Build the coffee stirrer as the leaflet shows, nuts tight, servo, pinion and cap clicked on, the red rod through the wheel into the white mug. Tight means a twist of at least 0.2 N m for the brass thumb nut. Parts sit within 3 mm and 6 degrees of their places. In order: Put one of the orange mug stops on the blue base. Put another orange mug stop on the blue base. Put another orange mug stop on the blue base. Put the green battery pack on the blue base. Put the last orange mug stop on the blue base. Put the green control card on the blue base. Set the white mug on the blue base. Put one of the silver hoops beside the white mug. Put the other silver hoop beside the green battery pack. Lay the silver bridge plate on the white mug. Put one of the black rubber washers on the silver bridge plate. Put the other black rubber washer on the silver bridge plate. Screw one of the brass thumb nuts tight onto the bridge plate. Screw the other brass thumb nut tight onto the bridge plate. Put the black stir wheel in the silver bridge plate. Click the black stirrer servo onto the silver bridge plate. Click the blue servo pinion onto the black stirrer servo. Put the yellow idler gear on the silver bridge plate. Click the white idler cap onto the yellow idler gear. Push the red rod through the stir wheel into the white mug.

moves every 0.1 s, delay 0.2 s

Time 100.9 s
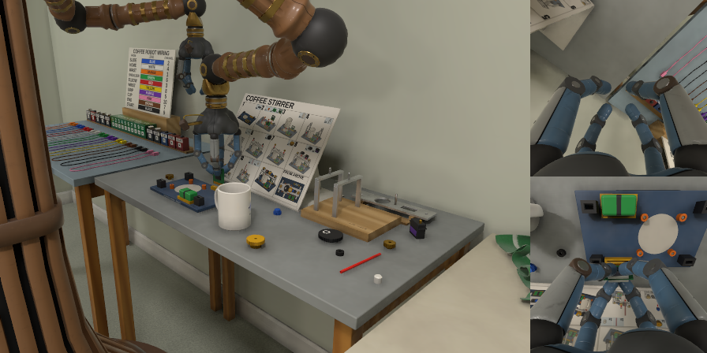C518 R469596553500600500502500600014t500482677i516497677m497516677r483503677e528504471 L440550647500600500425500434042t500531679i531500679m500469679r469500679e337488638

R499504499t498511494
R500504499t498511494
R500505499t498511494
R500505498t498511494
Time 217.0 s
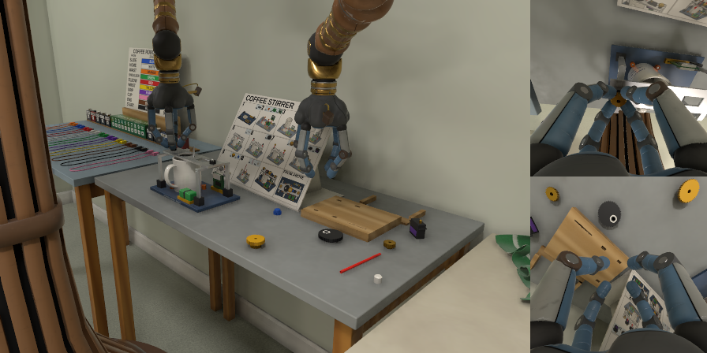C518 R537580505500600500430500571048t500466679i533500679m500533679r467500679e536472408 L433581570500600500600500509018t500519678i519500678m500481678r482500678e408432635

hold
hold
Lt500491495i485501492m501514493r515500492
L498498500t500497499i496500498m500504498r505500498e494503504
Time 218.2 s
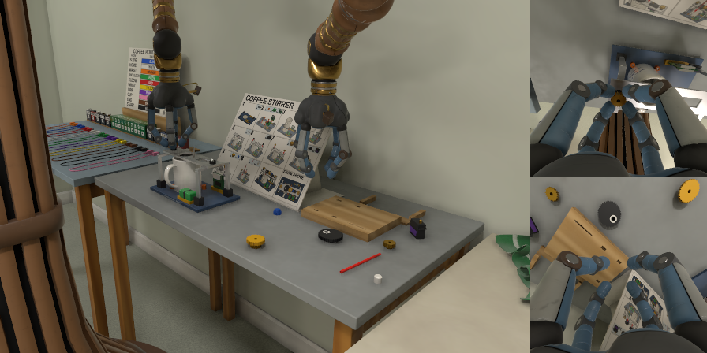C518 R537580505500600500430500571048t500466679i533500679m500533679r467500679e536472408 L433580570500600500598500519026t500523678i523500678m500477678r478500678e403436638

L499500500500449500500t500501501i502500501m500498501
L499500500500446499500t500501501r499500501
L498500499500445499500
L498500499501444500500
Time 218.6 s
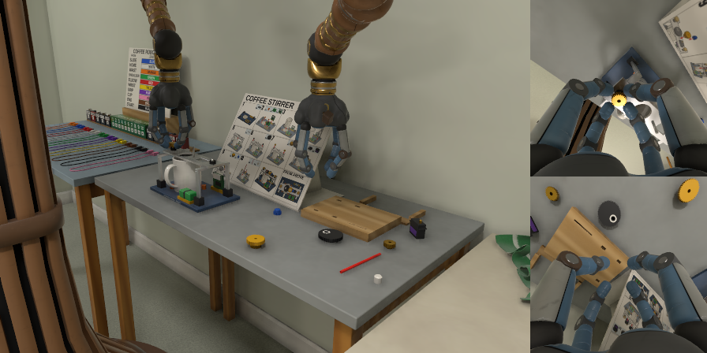C518 R537580505500600500430500571048t500466679i533500679m500533679r467500679e536472408 L433580570500600500565501576030t500525678i525500678m500475678r475500678e389450644

L499501500501444500500e469542498
L499501500500445500500
L499500500500445500500
L499500499501445500500
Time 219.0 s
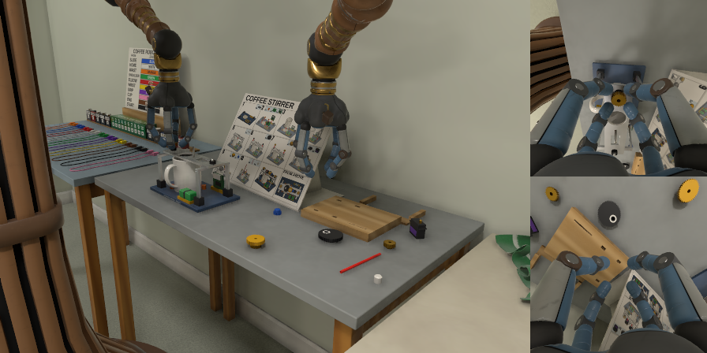C518 R537580505500600500430500571048t500466679i533500679m500533679r467500679e536472408 L433580570500600500484500599032t500526679i526500679m500474679r474500679e373469645

L498500499501445500500e472542486
L498500500501445499500
L499500500501446499500
L499500500500451500500e479537479
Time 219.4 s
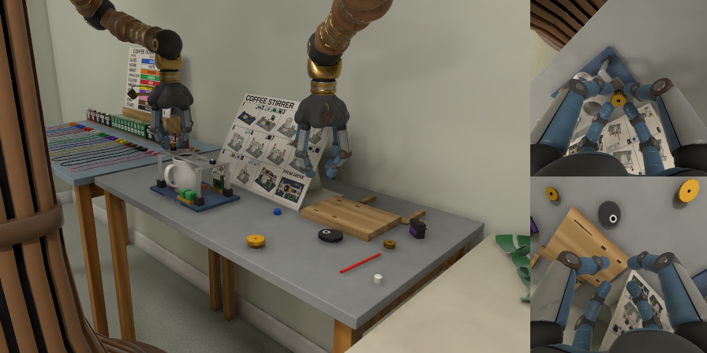C518 R537580505500600500430500571048t500466679i533500679m500533679r467500679e536472408 L433580570499600500415500553032t500526679i526500679m500474679r474500679e358488639

L499500500500457500500e488524485
L499500500501459500500
L499500500501453500500e484532475
L499500499500447500500
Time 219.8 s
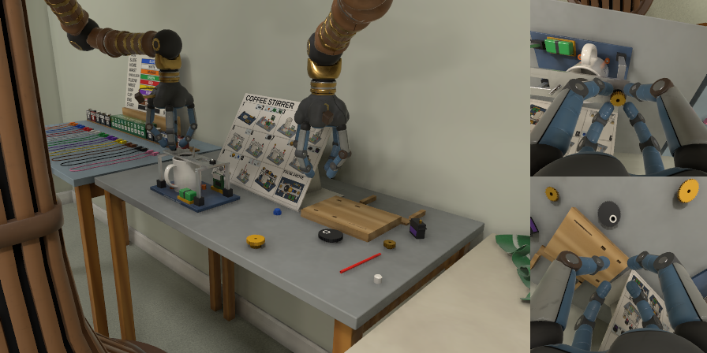C518 R536580505500600500430500571048t500466679i533500679m500533679r467500679e536472408 L433580570500600500402500479032t500526679i526500679m500474679r474500679e348504631

L499500499500445500500
L498500499501445500500
L498500500501445500500
L499500500501445500500
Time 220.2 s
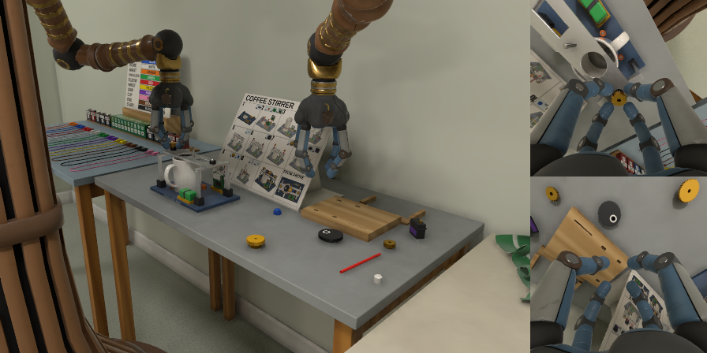C518 R537580505500600500430500571048t500466679i533500679m500533679r467500679e536472408 L433580570500600499446499416032t500526679i526500679m500474679r474500679e340520616

L499500500501445500500e495532452
L499500500501450500500
L499500500501471500500
hold
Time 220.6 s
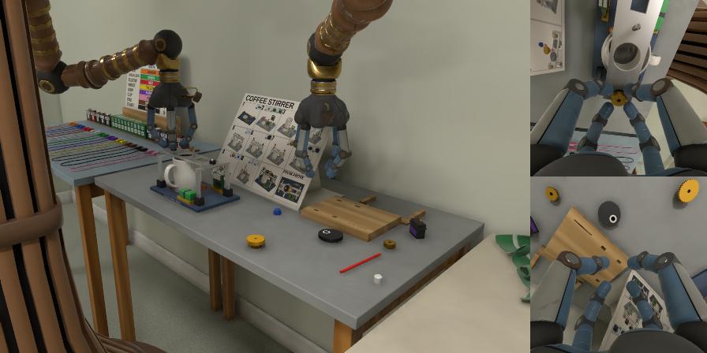C518 R537580505500600500430500571048t500466679i533500679m500533679r467500679e536472408 L433580570500600499529499404032t500526679i526500679m500474679r474500679e335536595

L499500500501500500500
hold
L498500499t500497500i496500500m500503500r504500500
L498500499t500495500i495500500m500504500r506500500
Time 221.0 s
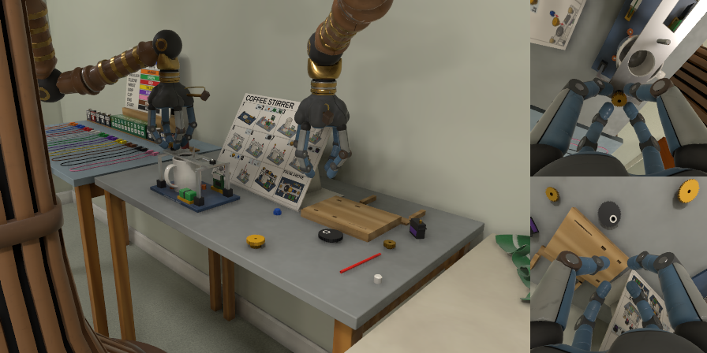C518 R537580505500600500430500571048t500466679i533500679m500533679r467500679e536472408 L433580571500600500553500415032t500526679i526500679m500474679r474500679e335540588

L499500500500500500500t500495500i495500500m500505500r506500500
Lt500495500i494500500m500505500r506500500
Lt500495500i494500500m500505500r501500499
L498499500t500501500i494500500m500505500
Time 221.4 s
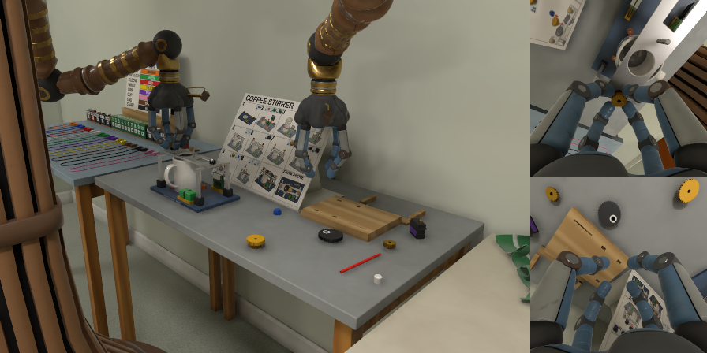C518 R537580505500600500430500571048t500466679i533500679m500533679r467500679e536472408 L433580570500600500552500415024t500521679i522500679m500478679r479500680e335540588

Lt500496497i494500496m500506497r509500496
Lt500490494i487500491m500513492r517500492
L498500500500505500500t500488494i484500490m500515491r519500491
L499500500500525500500r517500491
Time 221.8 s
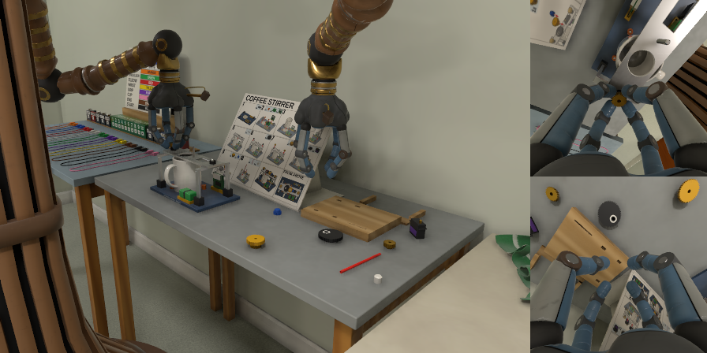C518 R537580505500600500430500571048t500466679i533500679m500533679r467500679e536472408 L433580570500600500552500415020t500521679i519500680m500481680r479500679e335540588

L499499500500544500500
L498499500500551500500t500489494i483500491m500515491r517500491
L499499500499552499500t500487493i481500489m500517489r520500489e510465549
L499499500499553499500t500486492i479500488m500520488r522500488
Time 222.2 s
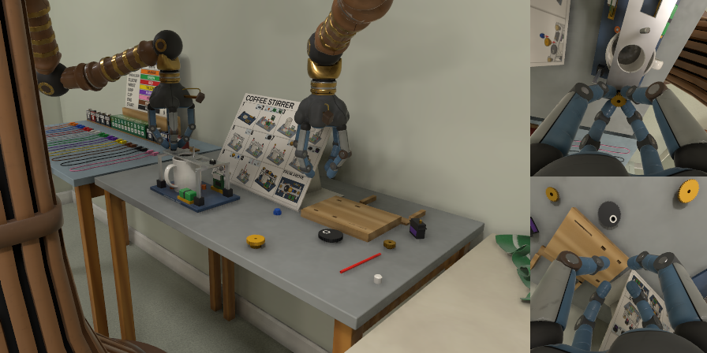C518 R537580505500600500430500571048t500466679i533500679m500533679r467500679e536472408 L433580570499600500519500402018t500519678i519500679m500481679r481500679e336535597

L498499501499553500500t500485492i478500487r523500487
L498499500499552500500
L499499500499552500500
L499499500499553500500e522457534
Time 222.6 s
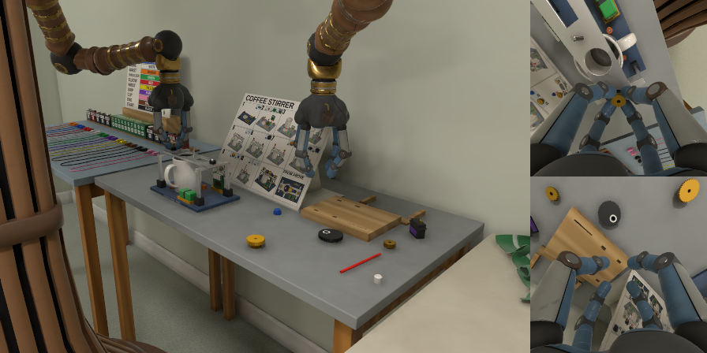C518 R537580505500600500430500571048t500466679i533500679m500533679r467500679e536472408 L433581570499600501442500419018t500519678i519500679m500481678r481500679e341519618

L499499500499553499500
L499499500499552499500
L499499500499552500500
L498499500500552500500e529456521
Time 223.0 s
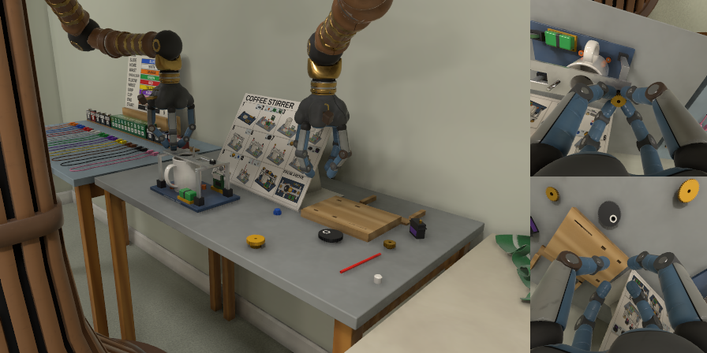C518 R537580505500600500430500571048t500466679i533500679m500533679r467500679e536472408 L433581570500600501401500487018t500518678i519500679m500481678r482500679e350501633

L499499500500552500500
L499499500499552500500
L498499500499552500500
L498499500499552500500
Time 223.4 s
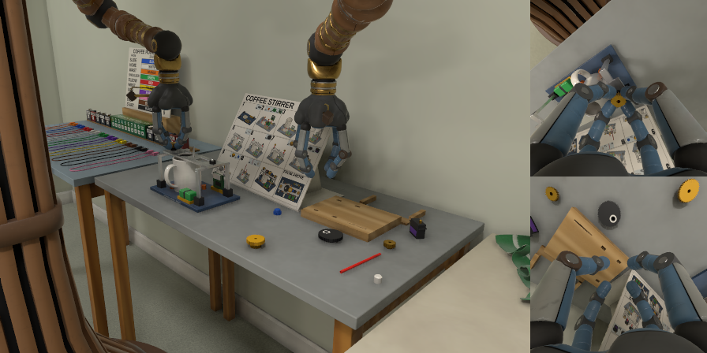C518 R537580505500600500430500571048t500466679i533500679m500533679r467500679e536472408 L433581570500600501422499563018t500518678i519500679m500481678r482499679e363482642

L499499500500552500500e534457504
L499499500500552500500
L499499500500552501500
L498499500499552501500
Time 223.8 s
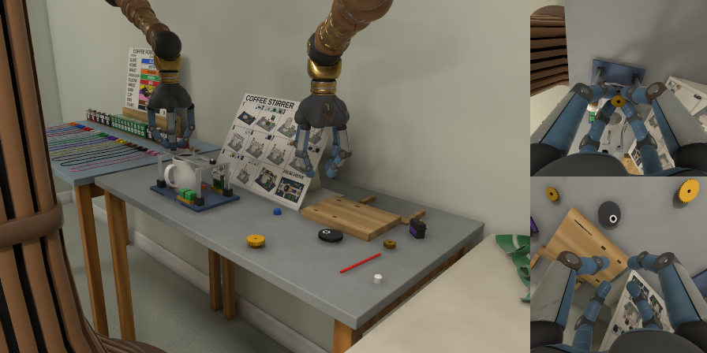C518 R537580505500600500430500571048t500466679i533500679m500533679r467500679e536472408 L433581570501600501492500600018t500518678i519500679m500481678r482499679e377464645

L498499501499552500500
L498499501500552500500i478502487m499521488
L498499500500552500500e539463483
L499499500500552500500
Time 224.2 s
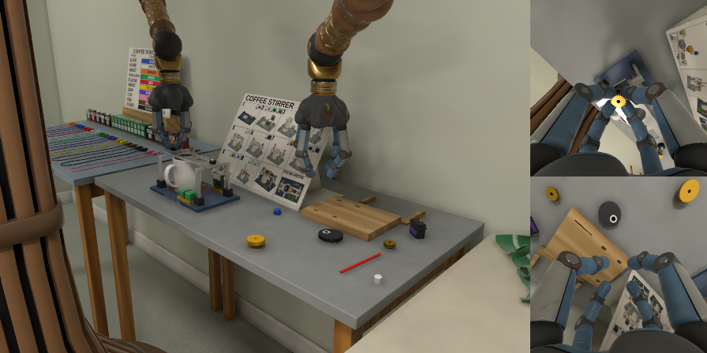C518 R537580505500600500430500571048t500466679i533500679m500533679r467500679e536472408 L433581570500600500567500575018t500518678i519500679m500481678r482499679e392448643

L499499500500547500500
L499499500500527500500i478501487r522501488
L498499500500508500500
Lt500488493i481501489m499517490r519501490
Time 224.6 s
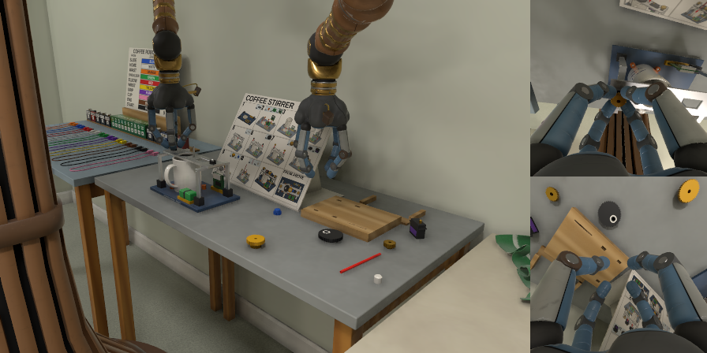C518 R537580505500600500430500571048t500466679i533500679m500533679r467500679e536472408 L433581570500600500600500506018t500518678i519500679m500481678r482499679e407433635

L498499501t500490494i484501491m499514492r516501491
hold
hold
Lt500493497i490501495m500509495r511500495e499501501
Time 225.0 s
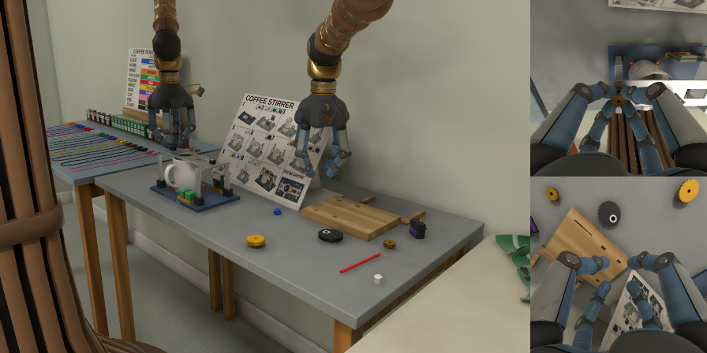C518 R537580506500600500430500571048t500466679i533500679m500533679r467500679e536472408 L433581571500600500600500499018t500519679i519500679m500481678r481500679e409432634

Lt500498499i497500499m500502499r503500499e496503503
L498498500t500501500i501500500m500499500r499500500e496504502
Lt500501500i501500500m500499500r499500500e498501501
Lt500502499i502500499m500499499r498500499
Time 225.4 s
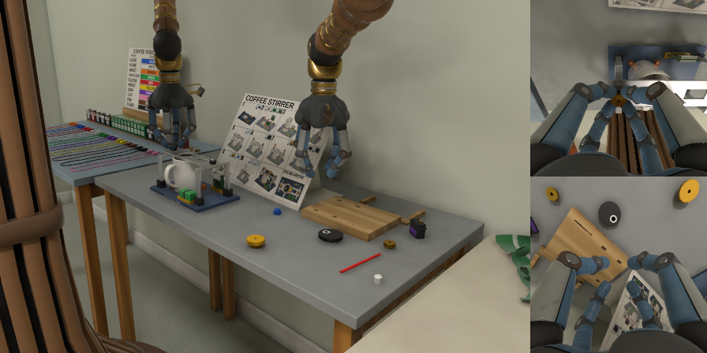C518 R537580505500600500430500571048t500466679i533500679m500533679r467500679e536472408 L433581570500600500600500499019t500519679i519500679m500480679r481500680e408433635

L499500500500498500500t500502499i502500499m500498499r498500499e496503503
L499500500500485500500t500505500i505500500m500495500r494500500e483517510
L498500500500471500500i505500500r495500500
L497500500500464500500
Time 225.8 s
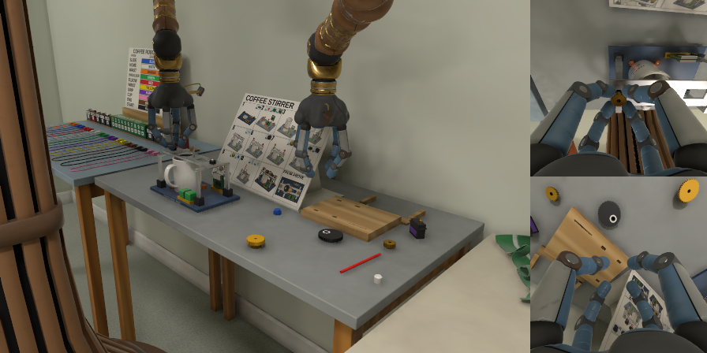C518 R537580505500600500430500571048t500466679i533500679m500533679r467500679e536472408 L433580570500600500600500500024t500522678i521500679m500479678r478500679e406434636

L498500500500456500500
L499500499500449500500
L499500499500446499500
L499500500501445499500
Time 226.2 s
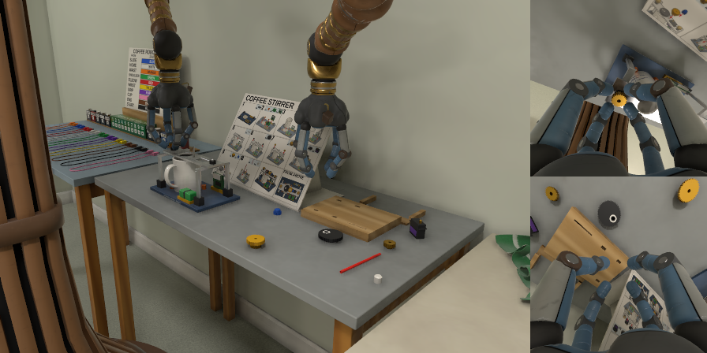C518 R537580506500600500430500571048t500466679i533500679m500533679r467500679e536472408 L433580571500600500585500553032t500526679i526500679m500474679r474500679e393445642

L498500500501444500500e466539504
L498500500500445500500
L499500499500445500500
L499500499501445500500
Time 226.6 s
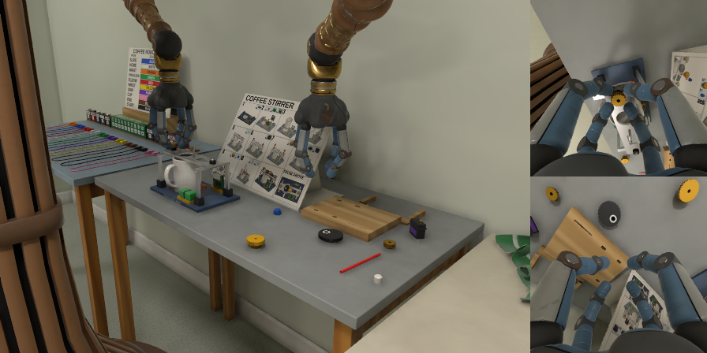C518 R537580505500600500430500571048t500466679i533500679m500533679r467500679e536472408 L433580570500600500516500599032t500526679i526500679m500474679r473500679e377463645

L499500500501445500500
L499500500500445500500e471541486
L499500500500445499500
L498500499501445500500
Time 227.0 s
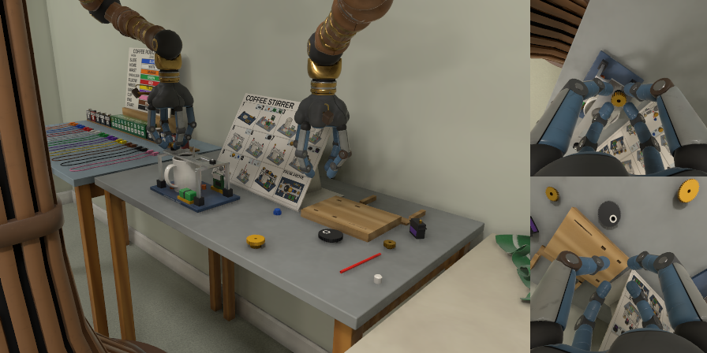C518 R537580505500600500430500571048t500466679i533500679m500533679r467500679e536472408 L433580570500600500435500576033t500526679i526500679m500474679r473500679e362483641

L498500499501451500500
L499500500501457500500e487527484
L499500500501458500500e490522485
L499500500501453500500
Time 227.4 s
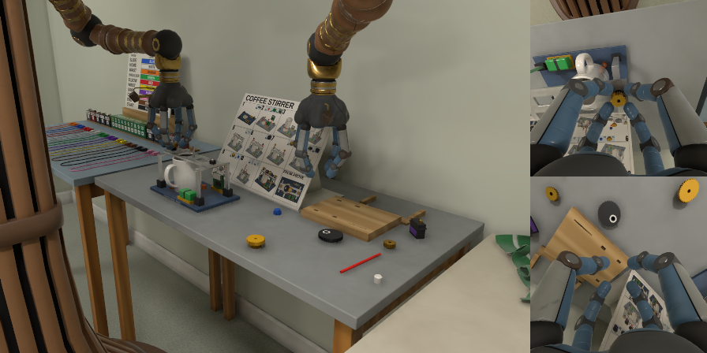C518 R537580505500600500430500571048t500466679i533500679m500533679r467500679e536472408 L433580570500600500400500505033t500526679i526500679m500474679r473500679e349501632

L499500499500448500500
L498500499500446500500
L498500500501445500500
L499500500501445500500e488537456
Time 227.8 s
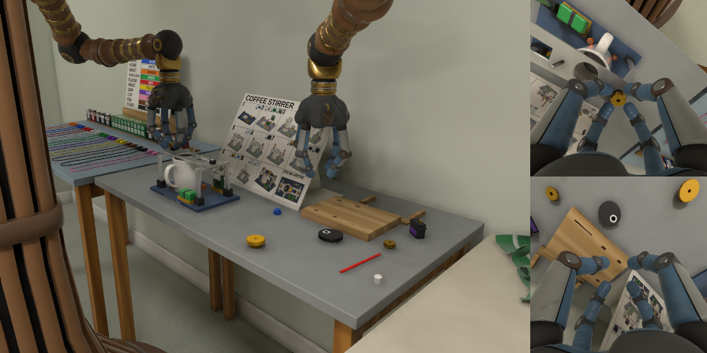C518 R537580505500600500430500571048t500466679i533500679m500533679r467500679e536472408 L433580570499600499423499437033t500526679i526500679m500474679r473500679e342515621

L499500499501445500500
L499501499501444500500
L499501500501450500500
L499500500501471500500
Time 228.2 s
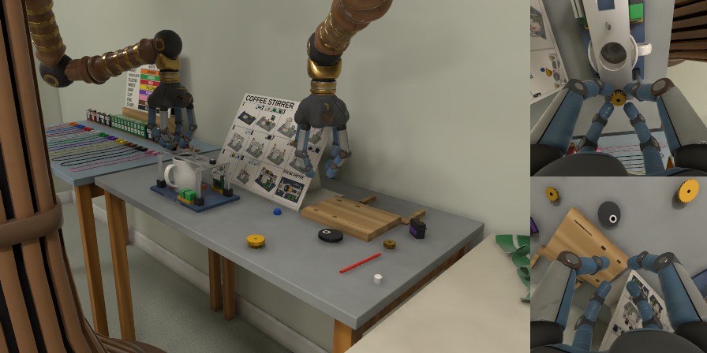C518 R537580505500600500430500571048t500466679i533500679m500533679r467500679e536472408 L433580570500600499498499400033t500526679i526500679m500474679r473500679e336532601

hold
hold
hold
hold
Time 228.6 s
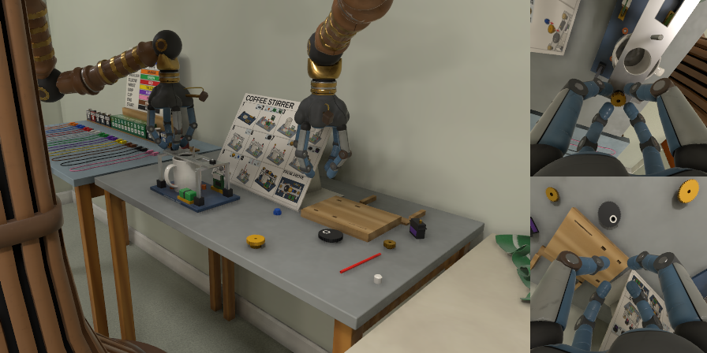C518 R537580505500600500430500571048t500466679i533500679m500533679r467500679e536472408 L433581570500600499544499410033t500526679i526500679m500474679r473500679e334540588

Lt500497500i497500500m500503500r504500500
Lt500495500i496500500m500504500r506500500
Lt500495500i495500500m500504500
Lt500495500i495500500m500505500r506500499
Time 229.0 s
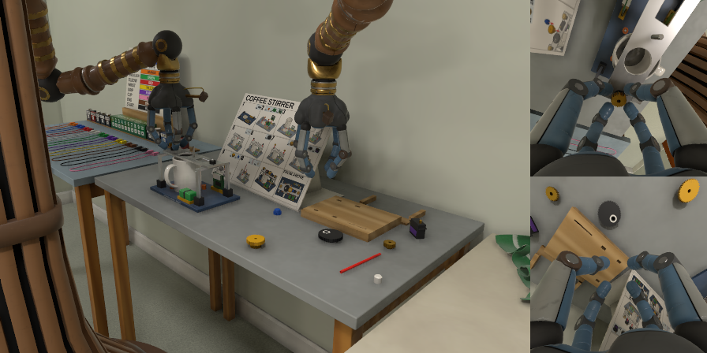C518 R537580505500600500430500571048t500466679i533500679m500533679r467500679e536472408 L433581570500600500544500410031t500526679i526500679m500475679r474500679e334540588

Lt500495500i495500500m500505500r506500499
Lt500497500i495500500m500505500r503500500
Lt500497498i495500498m500505498r505500498
Lt500491494i488500492m500513492r513500492
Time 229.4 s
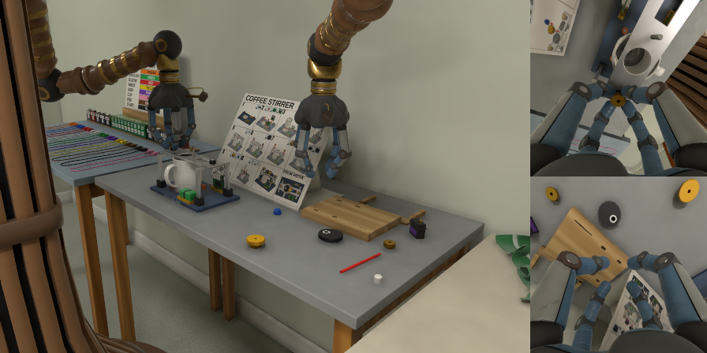C518 R537580505500600500430500571048t500466679i533500679m500533679r467500679e536472408 L433581570500600500544500410021t500520679i521500679m500479679r480500679e334540588

Lt500486492i481500488m500519488r520500488
Lt500489494i485500491m500515491r516500491
L498499500500505500500i486500492m500514492
L498499500500524500500
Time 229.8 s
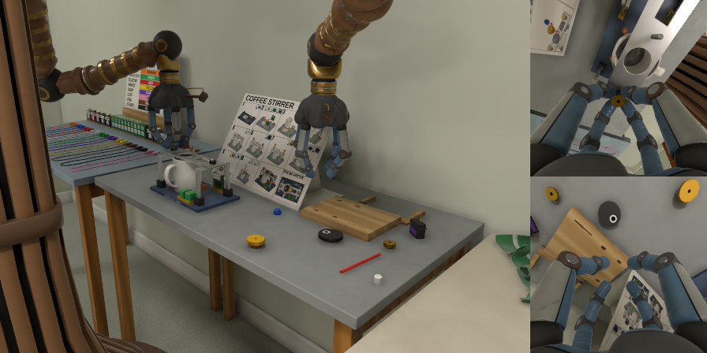C518 R537580505500600500430500571048t500466679i533500679m500533679r467500679e536472408 L433581570500600500544500410018t500519679i519500678m500481678r481500679e334540588

L499499500500543500500e507475543
L499499500500552500500t500489494i485500492m500515491r516500491
L498499501500553500500t500487493i483500490m501518490r518500489
L498499500499553500500t500486492i481501489m501520489r520500488
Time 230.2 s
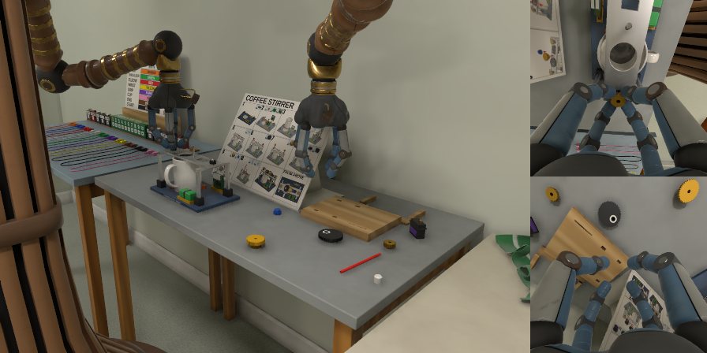C518 R537580505500600500430500571048t500466679i533500679m500533679r467500679e536472408 L433581570499600500500500400018t500519678i519500678m499481678r481500679e336534598

L499499500499553500500t500485492i480501488m501521488r521499487
L499499500499552500500
L498499500499552500500e519458538
L498499500499553499500
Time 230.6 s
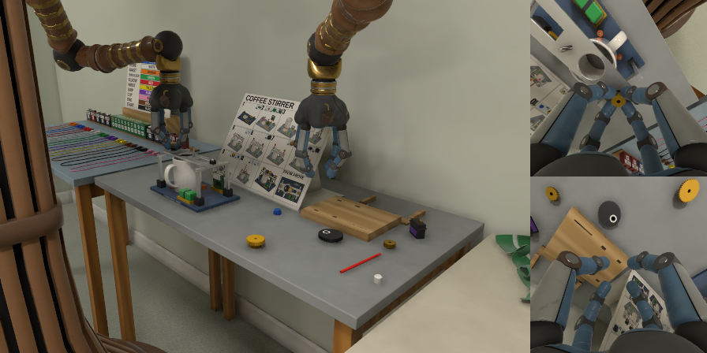C518 R537580505500600500430500571048t500466679i533500679m500533679r467500679e536472408 L433581570499600501427500432018t500518678i519500678m500481678r482500678e341519618

L498499500499553500500
L499499500499552500500
L499499500499552500500
L499499500499552500500e529456520
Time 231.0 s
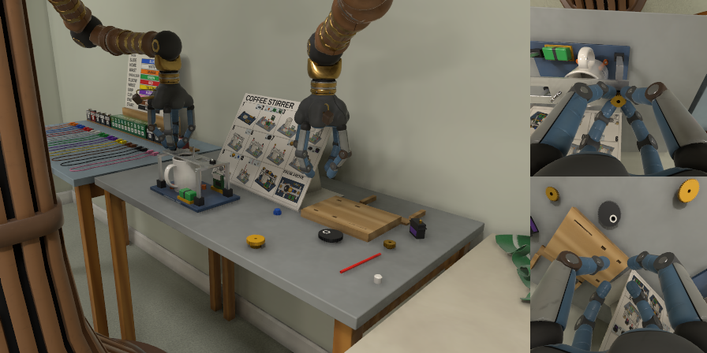C518 R537580505500600500430500571048t500466679i533500679m500533679r467500679e536472408 L433581570500600501400500507018t500518678i519500678m500481678r482500678e351500633

L498499500500552500500
L498499500500552500500
L498499500499552500500
L499499500499552500500
